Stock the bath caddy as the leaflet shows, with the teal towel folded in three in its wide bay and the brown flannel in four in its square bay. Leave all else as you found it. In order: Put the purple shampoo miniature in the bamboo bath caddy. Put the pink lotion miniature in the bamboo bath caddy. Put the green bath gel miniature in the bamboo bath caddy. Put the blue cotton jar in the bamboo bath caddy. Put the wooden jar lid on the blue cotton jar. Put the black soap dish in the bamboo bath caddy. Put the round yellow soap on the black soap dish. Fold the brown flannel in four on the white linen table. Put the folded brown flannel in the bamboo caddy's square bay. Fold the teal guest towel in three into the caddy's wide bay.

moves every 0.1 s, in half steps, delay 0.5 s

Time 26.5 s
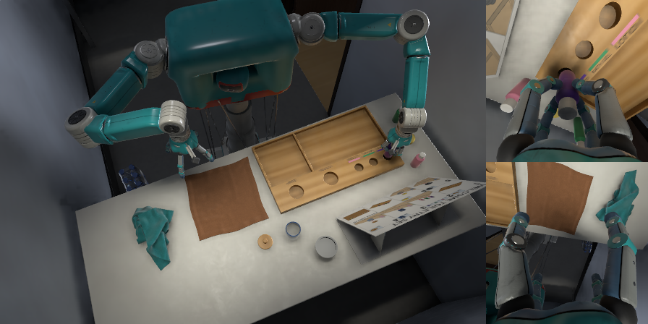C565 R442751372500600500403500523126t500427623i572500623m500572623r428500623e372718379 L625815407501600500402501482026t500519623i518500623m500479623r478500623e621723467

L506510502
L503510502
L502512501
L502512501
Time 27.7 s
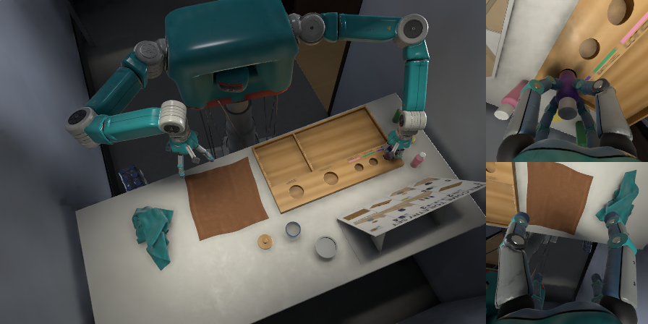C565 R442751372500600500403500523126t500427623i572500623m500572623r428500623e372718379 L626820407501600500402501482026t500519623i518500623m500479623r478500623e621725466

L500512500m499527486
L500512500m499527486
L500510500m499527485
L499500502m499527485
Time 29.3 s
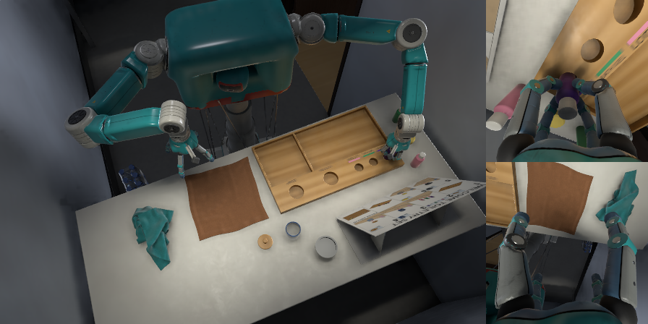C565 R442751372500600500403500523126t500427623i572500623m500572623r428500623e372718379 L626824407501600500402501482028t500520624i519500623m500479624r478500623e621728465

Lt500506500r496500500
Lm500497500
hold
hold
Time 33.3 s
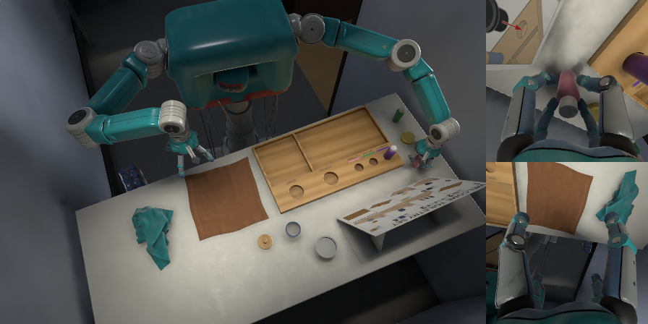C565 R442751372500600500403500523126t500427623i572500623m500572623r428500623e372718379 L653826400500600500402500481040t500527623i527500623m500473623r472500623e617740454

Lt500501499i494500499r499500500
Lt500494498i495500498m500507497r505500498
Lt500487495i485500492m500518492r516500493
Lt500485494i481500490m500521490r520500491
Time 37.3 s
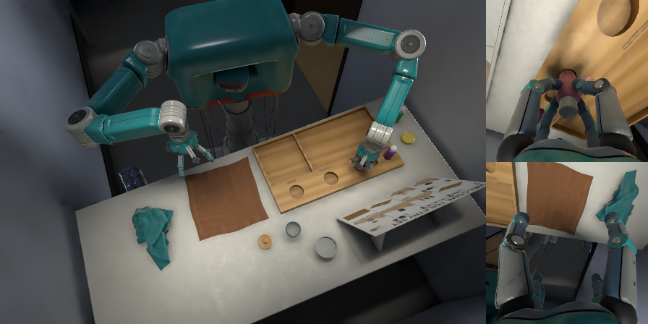C565 R442751372500600500403500523126t500427623i572500623m500572623r428500623e372718379 L596821395499600500402499481026t500519623i518500622m500480623r478500623e618730453

L499510502i477498487r525498487
L499510502i477498487r525498487
L499500502i477498487r525498487
Li477498487r525498487
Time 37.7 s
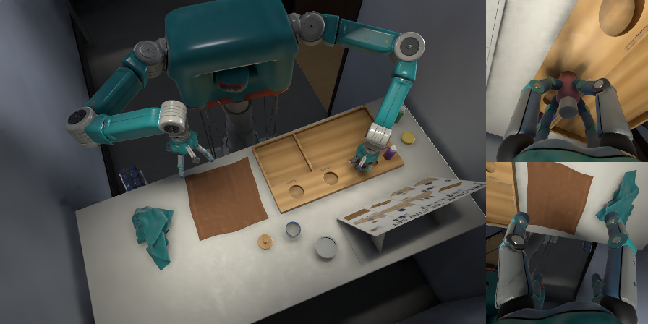C565 R442751372500600500403500523126t500427623i572500623m500572623r428500623e372718379 L596823395499600500402499481026t500519623i518500622m500480623r478500623e618732453

L500502500i477498487r525498487
Li477498487r525498487
Li477498487r525498487
Li477498487r525498487
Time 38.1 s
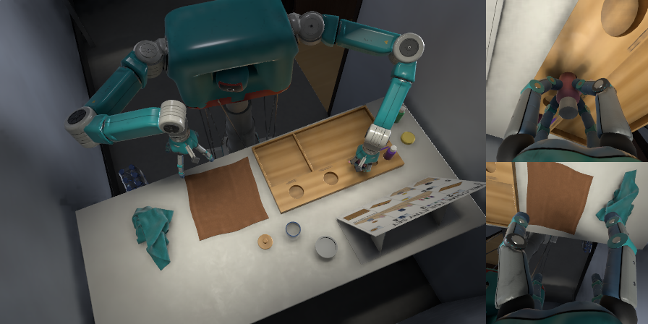C565 R442751372500600500403500523126t500427623i572500623m500572623r428500623e372718379 L596824395499600500402499481026t500519623i518500622m500480623r478500623e618732452

Lt500483491i480498489m501523488r522498489
Lt500493497i491499496m500510496r510499496
Lt500501500i501500500m500499500r499500500
Lt500502500i502500500m500498500r498500500
Lt500503500i503500500m500497500r497500500
Lt500503500i503500500m500497500r497500500
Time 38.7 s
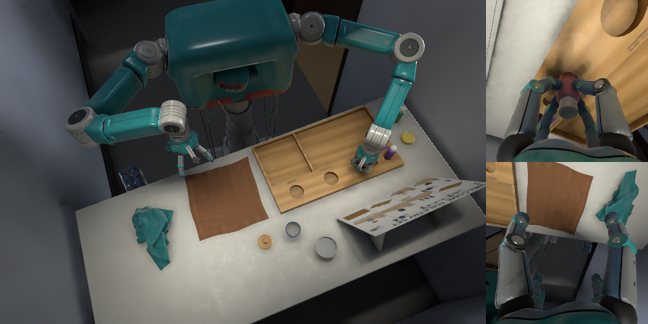C565 R442751372500600500403500523126t500427623i572500623m500572623r428500623e372718379 L596824395499600500402499481029t500520623i519500623m500478623r477500623e618732452

Lt500507500i509500500m500493500r493500500
Lm500494500r496500500
Lr498500500
Lt500502500
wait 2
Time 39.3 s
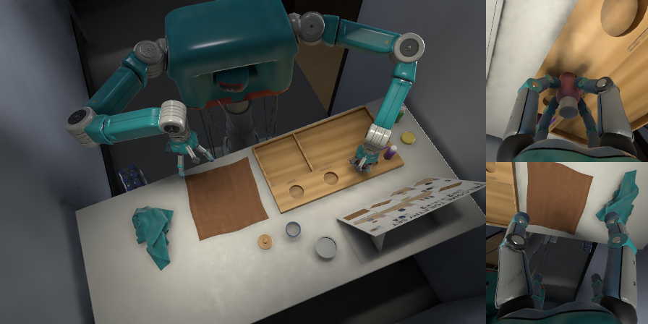C565 R442751372500600500403500523126t500427623i572500623m500572623r428500623e372718379 L596824395499600500402499481035t500524623i522500623m500475623r473500623e618732452

L499484502t500503500i503500500m500498500r498500500
L500464503
L508442503m500498500r498500500
L519428505
L545436508
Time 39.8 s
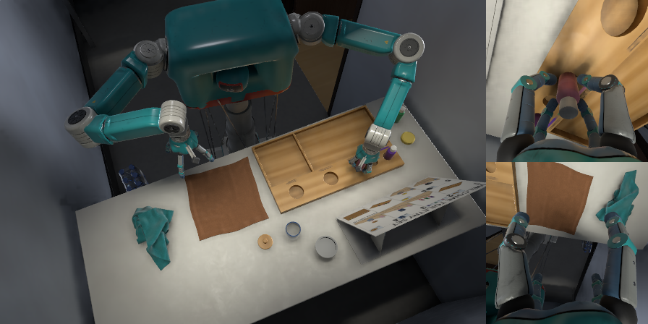C565 R442751372500600500403500523126t500427623i572500623m500572623r428500623e372718379 L596824395499600500402499481046t500530623i529500623m500470623r470500623e618732452

L570456512500500500500
L590474512
L598488514
L598496514
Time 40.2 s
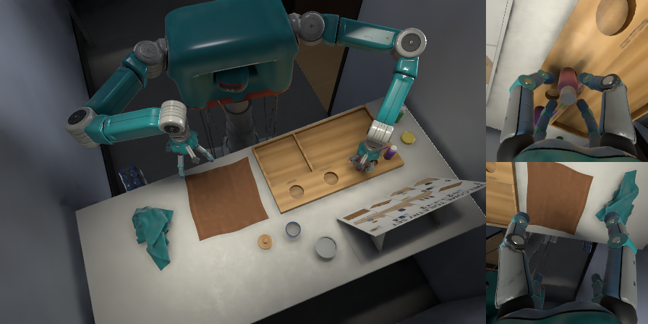C565 R442751372500600500403500523126t500427623i572500623m500572623r428500623e372718379 L597816395499600500402499481050t500532623i532500623m500468623r469500623e619728455

L593500515498500499500
L573500512
L548502507
L523502503
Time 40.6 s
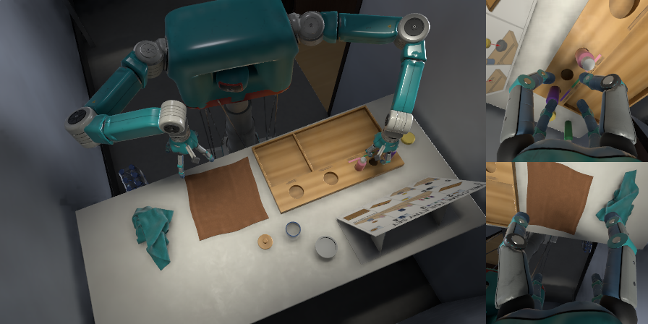C565 R442751372500600500403500523126t500427623i572500623m500572623r428500623e372718379 L614805397500600500402500481051t500532623i532500623m500468623r468500623e620721463

hold
hold
hold
hold
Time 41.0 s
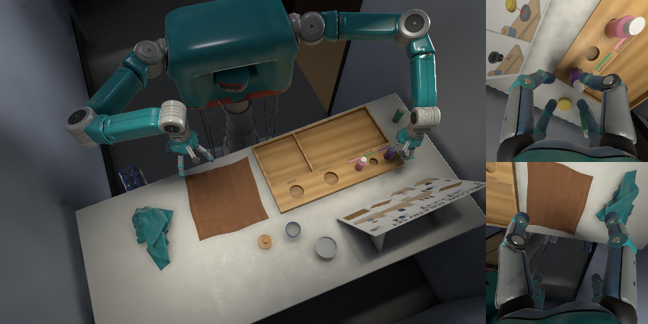C565 R442751372500600500403500523126t500427623i572500623m500572623r428500623e372718379 L631805400500600500402500481051t500532623i532500623m500468623r468500623e621721465

B499500501
B491500506
B476500515
B463499526
R498496516 L498496516 B454500532
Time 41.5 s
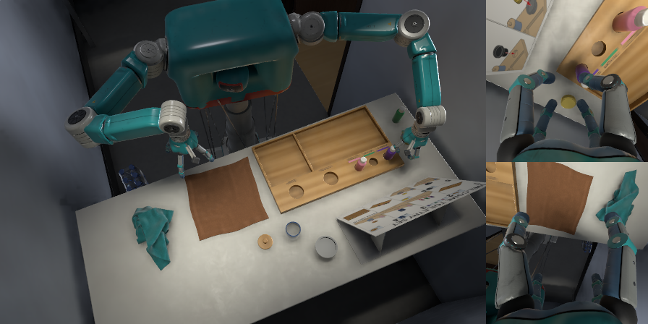C565 R442751372500600500403500523126t500427623i572500623m500572623r428500623e372718379 L634805400500600500402500481051t500532623i532500623m500468623r468500623e621722465

L499500507 B451501534
B456501537
B466501534
B481502525
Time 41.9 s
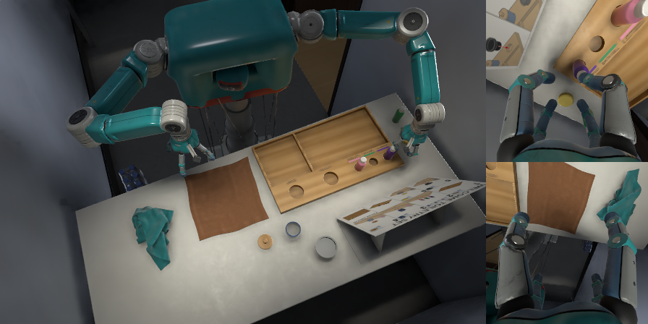C565 R443751377500600501402500521126t500427623i572500623m500572623r428500623e373718384 L634805410500600500402500479051t500532623i532500623m500468623r468500623e618722480

hold
L501504493
hold
hold
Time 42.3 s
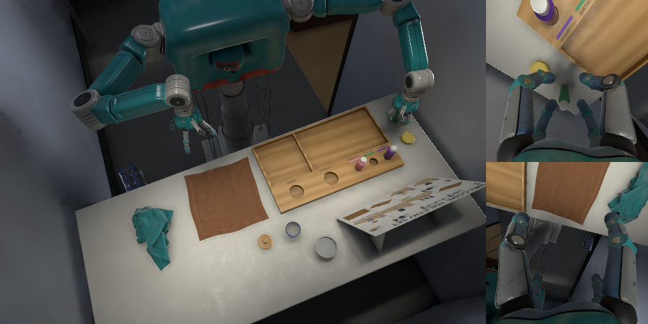C565 R444751394500600500401500515126t500427623i572500623m500572623r428500623e374718394 L632804440500600499404500473051t500532623i532500623m500468623r468500623e614722503

hold
hold
hold
hold
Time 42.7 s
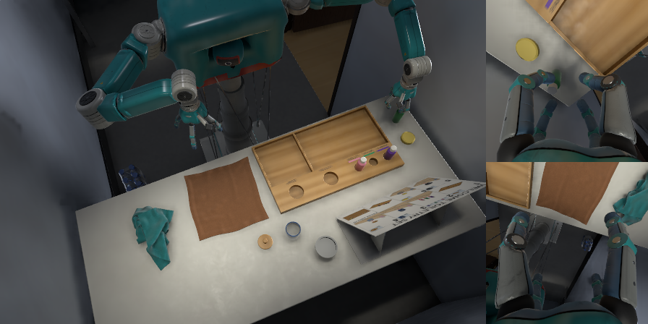C565 R447751396500600500401500510126t500427623i572500623m500572623r428500623e377718395 L634805450500600500405500469051t500532623i532500623m500468623r468500623e612722514

hold
L500502503 B500500500
L510508503
L523514506
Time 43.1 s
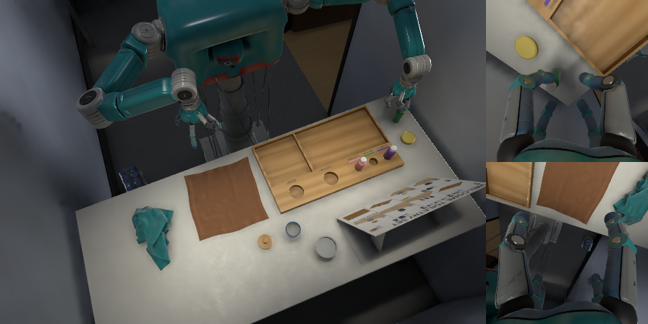C565 R447751398500600500401500510126t500427623i572500623m500572623r428500623e377718395 L633805451500600500405500468051t500532623i532500623m500468623r468500623e612722514

L537520511
L546526513
L541524510
L529516508
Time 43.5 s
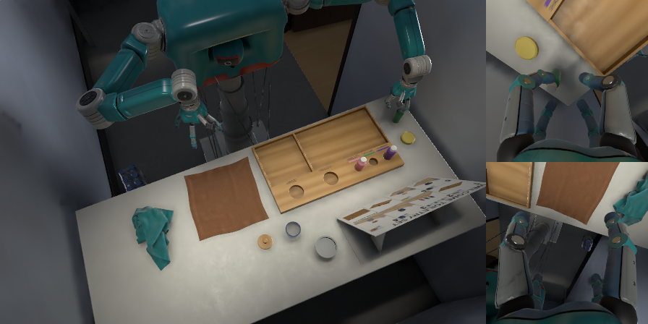C565 R447751397500600500401500510126t500427623i572500623m500572623r428500623e377718395 L634805451500600500405500468051t500532623i532500623m500468623r468500623e612722514

L515508504
hold
hold
hold
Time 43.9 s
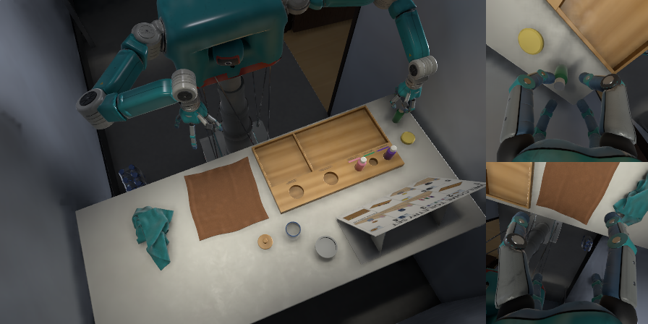C565 R447751397500600500401500510126t500427623i572500623m500572623r428500623e377718395 L642810453500600500405500468051t500532623i532500623m500468623r468500623e612726511

L499520502
L499540502
L499560502
L497568500
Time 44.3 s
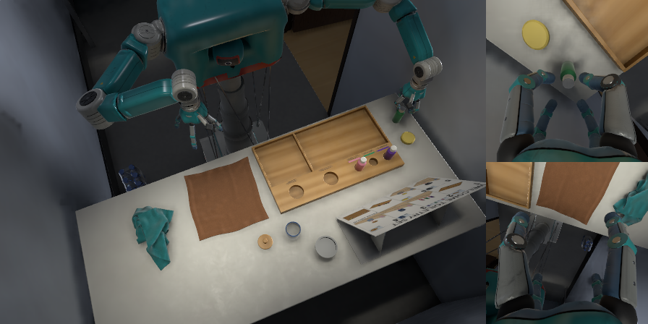C565 R447751397500600500401500510126t500427623i572500623m500572623r428500623e377718395 L645811454500600500405500468051t500532623i532500623m500468623r468500623e612727511

L499552502
L499530502
L499514502
hold
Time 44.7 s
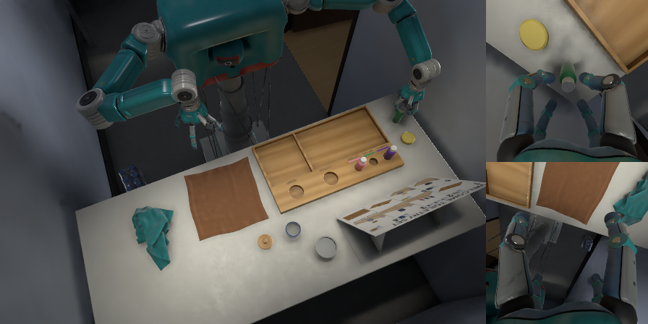C565 R447751397500600500401500510126t500427623i572500623m500572623r428500623e377718395 L645817454500600500405500468051t500532623i532500623m500468623r468500623e612731509

hold
hold
hold
L500500500
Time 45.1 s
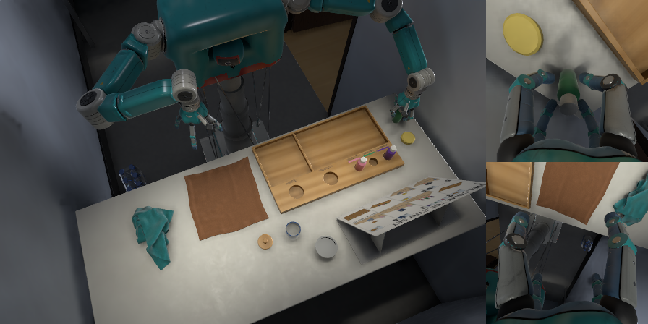C565 R447751397500600500401500510126t500427623i572500623m500572623r428500623e377718395 L644826454500600500405500468051t500532623i532500623m500468623r468500623e611736506

hold
hold
hold
Lt500495500i496500500m500506500r505500500
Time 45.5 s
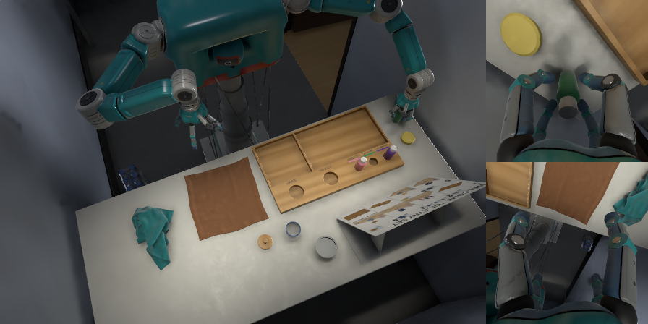C565 R447751397500600500401500510126t500427623i572500623m500572623r428500623e377718395 L644827454500600500405500468051t500532623i532500623m500468623r468500623e611736506

hold
Lt500495500i496500500m500506500r505500500
Lt500495500i496500500m500506500r505500500
Lt500495500i496500500m500506500r505500500
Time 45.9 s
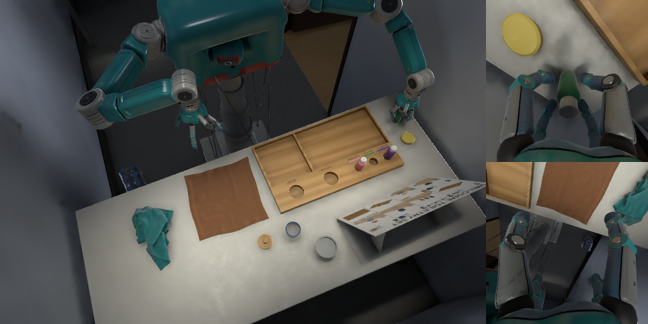C565 R447751397500600500401500510126t500427623i572500623m500572623r428500623e377718395 L645826454500600500405500468051t500532623i532500623m500468623r468500623e611736506

Lt500495500i496500500m500506500r505500500
Lt500495500i496500500m500506500r505500500
Lt500495500i496500500m500506500r505500500
Lt500501500i496500500m500501499r500500499
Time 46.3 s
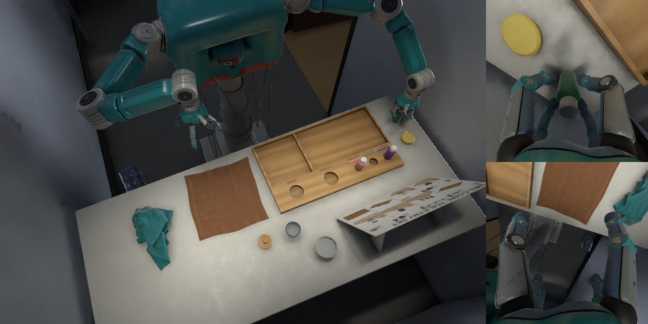C565 R447751397500600500401500510126t500427623i572500623m500572623r428500623e377718395 L645826454500600500405500468041t500528623i528500623m500473623r472500623e611736506

Lt500501499i496500500r500500499
Li495500500
Lt500495498i496500498m500507497r506500498
L499500502t500488496i487500494m500517493r516500494
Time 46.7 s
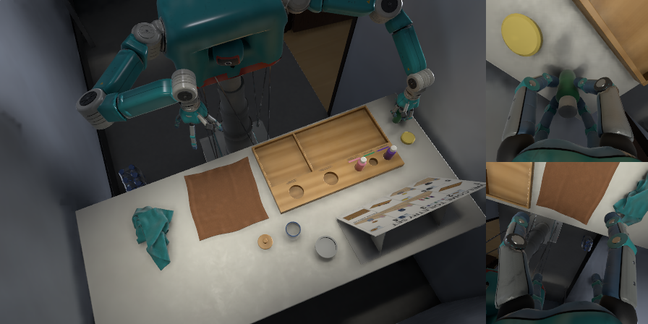C565 R447751397500600500401500510126t500427623i572500623m500572623r428500623e377718395 L645826454500600500405500468030t500522623i524500623m500479624r477500624e611736506

Lt500485494i482500491m500521490r521500491
hold
hold
L499484502t500486493i483500491m500520490r520500490
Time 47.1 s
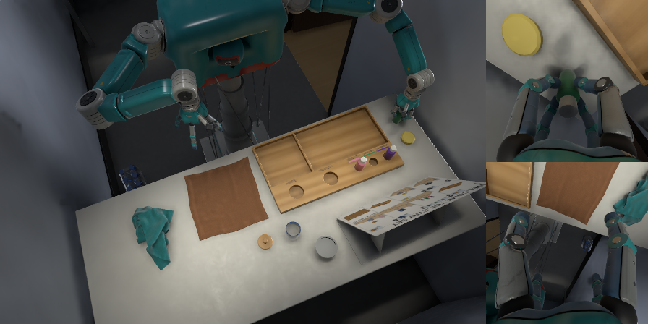C565 R447751397500600500401500510126t500427623i572500623m500572623r428500623e377718395 L645826454500600500405500468031t500523623i521500623m500478624r476500623e611736506

L499462502t500485493i482500491m500521490r521500490
L494438498500502500500m500521489
L485422490500506500500t500484492i481500489m500523488r523500488
L464428474500514500500t500482491i478500488m500525486r525500487
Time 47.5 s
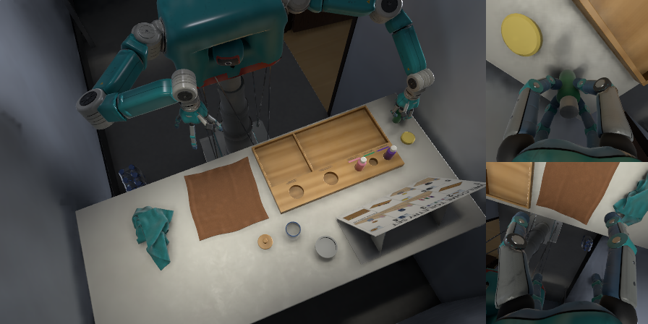C565 R447751397500600500401500510126t500427623i572500623m500572623r428500623e377718395 L644826454500600500405500468027t500521623i519500622m500481623r478500623e611736506

L445448456500520500500i477500487m500526485r526500486
L432470444500526500500i478500487
L424488438502528501500
Re500500500 L424498432502528501500e494504449
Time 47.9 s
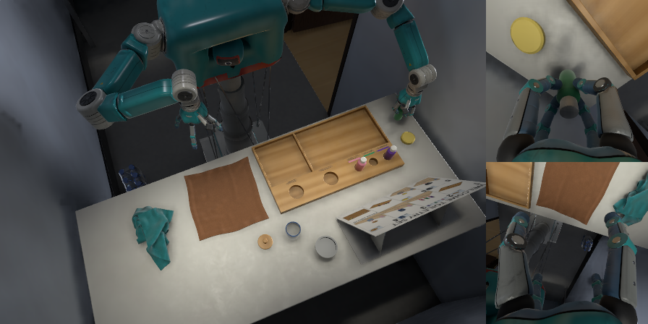C565 R447751397500600500401500510126t500427623i572500623m500572623r428500623e377718395 L644816453500600500405500469027t500521623i519500622m500481623r478500623e612728510

L432500425500530500500
L446500416500530500500
L460500409500530500500
L469500404500528500500
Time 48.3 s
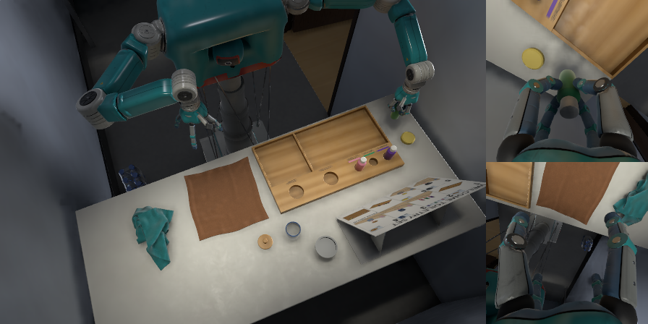C565 R447751397500600500401500510126t500427623i572500623m500572623r428500623e377718395 L633806444500600500401500483026t500521623i518500622m500481623r478500623e612725508

L475504403498528499500
L478522416498522499500
L483538435498516499500
L491542460t500481490i479500488r526500485
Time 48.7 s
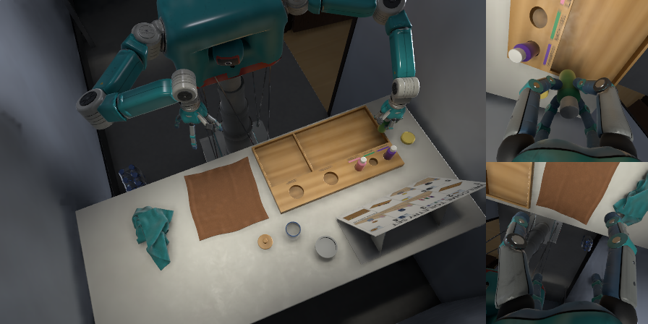C565 R447751397500600500401500510126t500427623i572500623m500572623r428500623e377718395 L619806428500600500400500505026t500521623i518500622m500481623r478500623e610728495

L496538482
L498524496
hold
hold
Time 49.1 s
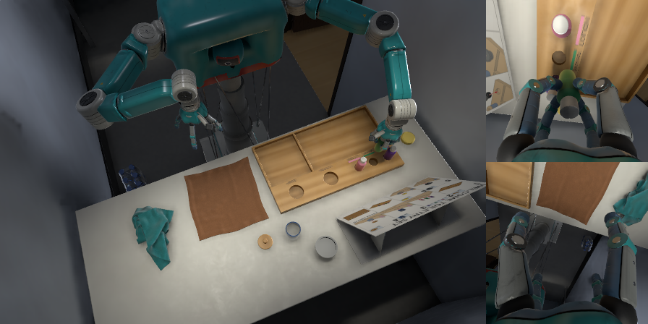C565 R447751397500600500401500510126t500427623i572500623m500572623r428500623e377718395 L613808407500600501403499525026t500521623i518500622m500481623r478500623e602734475

hold
L499502502
L498506503
L498510503
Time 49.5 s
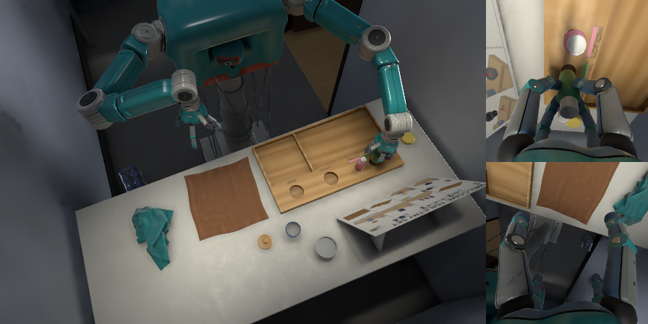C565 R447751397500600500401500510126t500427623i572500623m500572623r428500623e377718395 L611816401500600500404500528026t500521623i518500622m500481623r478500623e596740468

L498512503
L498512503
L499512502
L500512500
L500512500
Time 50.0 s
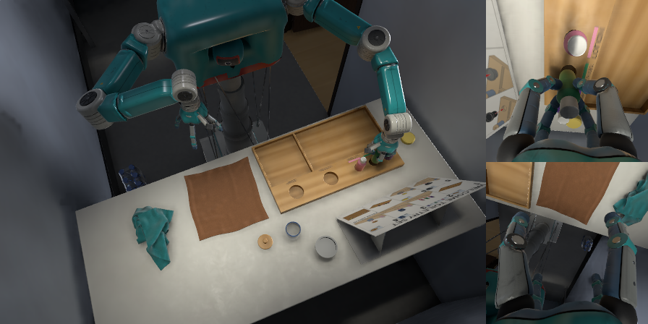C565 R447751397500600500401500510126t500427623i572500623m500572623r428500623e377718395 L611816401500600500404500528026t500521623i518500622m500481623r478500623e596740468

L499510502
L499510502i479500489
L499512502
L499512502
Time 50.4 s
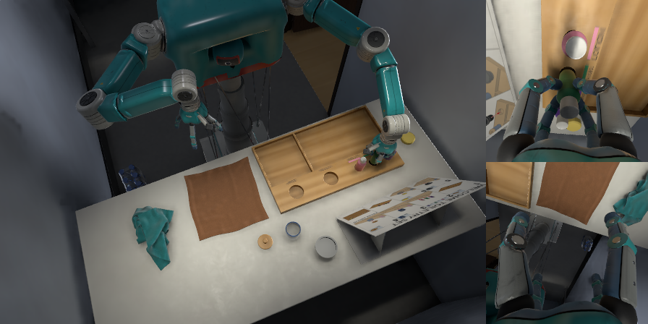C565 R447751397500600500401500510126t500427623i572500623m500572623r428500623e377718395 L611819402500600500404500528026t500521623i518500622m500481623r478500623e596742468

L500512503
L500512503
L500512500
L500510500
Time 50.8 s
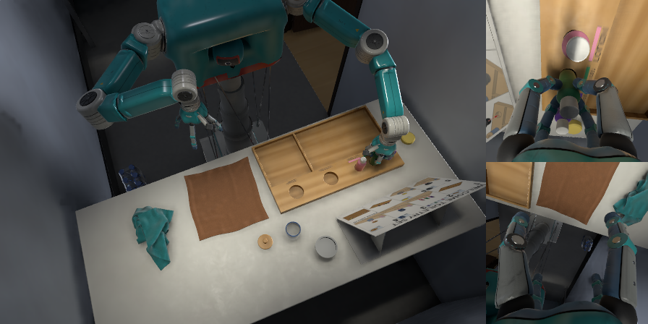C565 R447751397500600500401500510126t500427623i572500623m500572623r428500623e377718395 L611821401500600500404500528026t500521623i518500622m500481623r478500623e595743467

L499508502
hold
hold
hold
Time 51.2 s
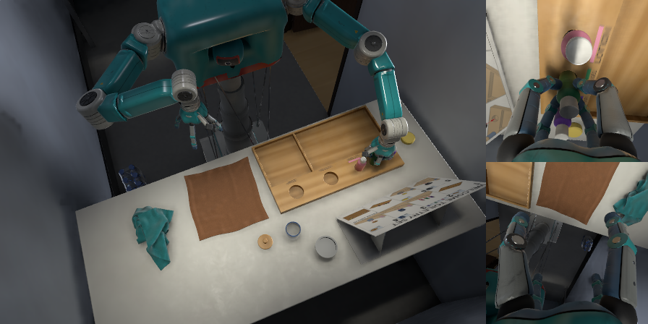C565 R447751397500600500401500510126t500427623i572500623m500572623r428500623e377718395 L611824402500600500404500528026t500521623i519500622m500481623r478500623e594745467

hold
Lt500490496i489500496m500514494r514500494
Lt500501500i499500500m500501500r501500500
Lt500502500i501500500m500499500r499500500
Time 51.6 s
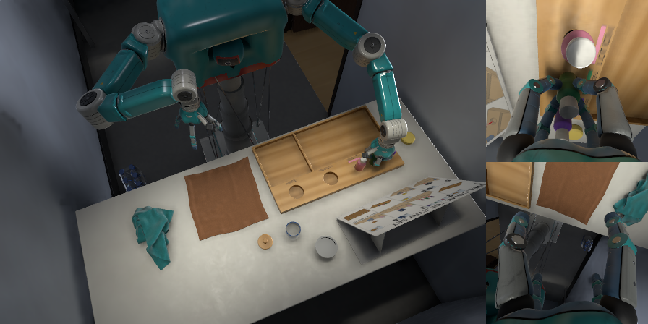C565 R447751397500600500401500510126t500427623i572500623m500572623r428500623e377718395 L611825402500600500404500528026t500521623i519500622m500481623r478500623e594745467

Lt500502500i502500500m500498500r498500500
Lt500503499i503500499m500497499r497500499
Lt500507500i508500500m500491500r494500500
Lt500505500i508500500m500492500r494500500
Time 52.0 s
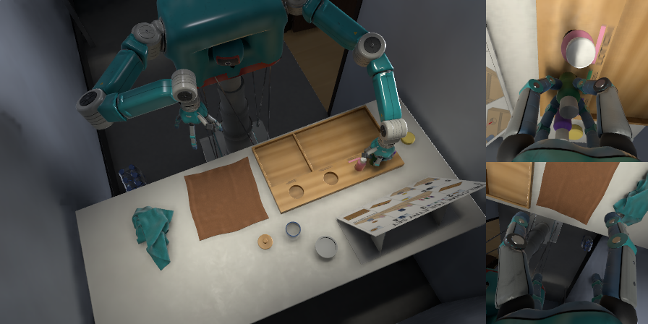C565 R447751397500600500401500510126t500427623i572500623m500572623r428500623e377718395 L611825402500600500404500528027t500521623i519500623m500481623r478500623e594745467

Lr496500500
Lt500501500r499500500
hold
hold
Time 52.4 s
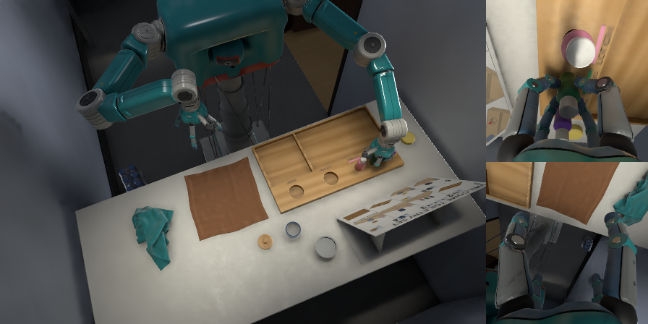C565 R447751397500600500401500510126t500427623i572500623m500572623r428500623e377718395 L611825402500600500404500528034t500525623i522500622m500478623r475500623e594745467

hold
L499486502t500509500i509500500m500491500r491500500
L499466502t500514500i515500500m500486500r486500500
L496444502
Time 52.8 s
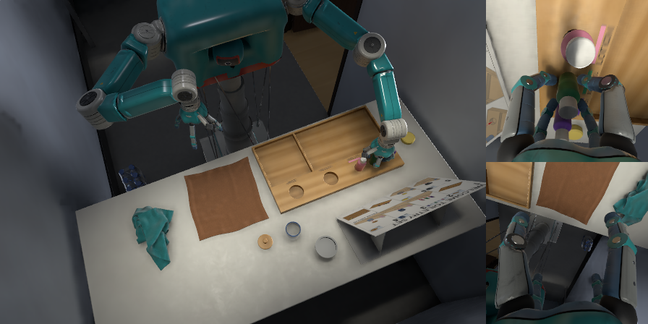C565 R447751397500600500401500510126t500427623i572500623m500572623r428500623e377718395 L611825402500600500404500528045t500529623i529500623m500471623r470500623e594745467

L486428502i508500500
L464432497
L442448492
L420468488
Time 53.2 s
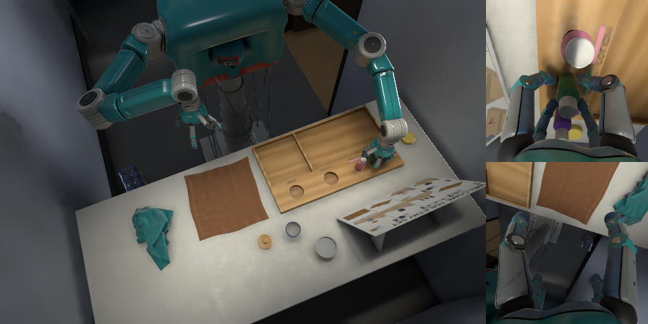C565 R447751397500600500401500510126t500427623i572500623m500572623r428500623e377718395 L611824402500600500404500528050t500532623i531500623m500469623r469500623e594745467

L410484485
L407496485
L413500484
L432502489
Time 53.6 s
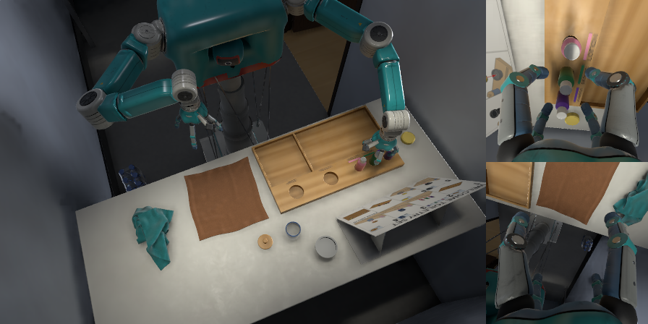C565 R447751397500600500401500510126t500427623i572500623m500572623r428500623e377718395 L607810401500600500404500528073t500543623i543500623m500457623r457500623e598736470

L455502495
L478502498
L493502499500502500500
L499500502
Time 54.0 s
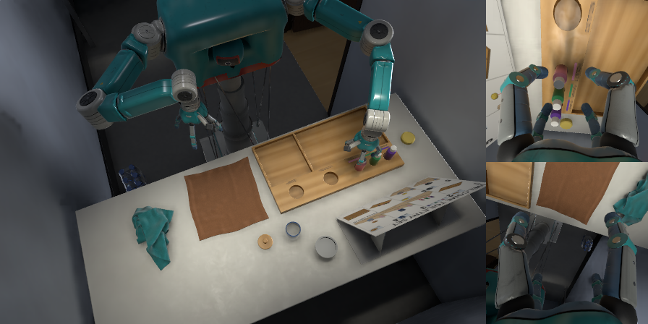C565 R447751397500600500401500510126t500427623i572500623m500572623r428500623e377718395 L589805397500600500404500528073t500543623i544500623m500457623r457500623e596733467

hold
B501500499
B505500491
B512500477
